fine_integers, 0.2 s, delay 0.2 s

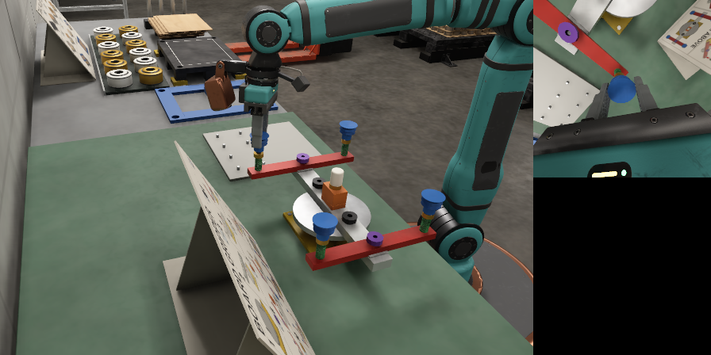R 607 -92 167, 6 11 -99, 57 82 12, 39. Base. Camera 942 716 632, -34 -77 -54, -92 38 4
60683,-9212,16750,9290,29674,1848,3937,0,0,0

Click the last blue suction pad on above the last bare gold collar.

60694,-9186,15853,9298,29688,1842,2893,-4,-2,-1
